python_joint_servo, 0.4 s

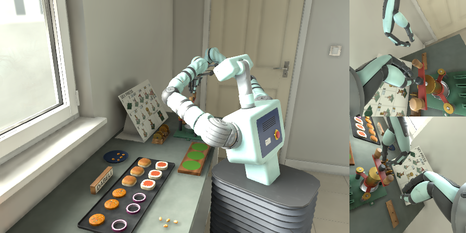R joints 97 74 -38 87 141 -107 21, 566 -241 1087, 0 0 -100, 57 82 0, 5, tips 13 30 105, 18 48 105, 4 48 105. L joints 121 22 -54 80 106 -111 89, 518 -141 1070, 0 0 -100, -87 49 0, 4, tips 13 -31 104, 18 -48 105, 3 -48 105. Torso joints 130. Base. Camera -438 1160 1531, 60 -71 -36, -76 -65 1
right.servo_j([1.686, 1.295, -0.660, 1.518, 2.466, -1.876, 0.374])
right.gripper.move(0.005)
right.move_thumb(0.013, 0.030, 0.105)
right.move_index(0.018, 0.048, 0.105)
right.move_middle(0.004, 0.048, 0.105)
left.servo_j([2.112, 0.383, -0.944, 1.402, 1.855, -1.932, 1.560])
left.gripper.move(0.004)
left.move_thumb(0.013, -0.031, 0.104)
left.move_index(0.018, -0.048, 0.105)
left.move_middle(0.003, -0.048, 0.105)
torso.move(0.130)
base.move(0.000, 0.000, 0.000)

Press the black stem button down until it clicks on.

right.move_thumb(0.013, 0.031, 0.105)
right.move_index(0.018, 0.048, 0.106)
left.servo_j([2.059, 0.390, -0.960, 1.465, 1.797, -1.895, 1.571])
left.gripper.move(0.005)
left.move_thumb(0.013, -0.030, 0.104)
left.move_index(0.018, -0.047, 0.105)
base.move(0.000, 0.000, -0.001)
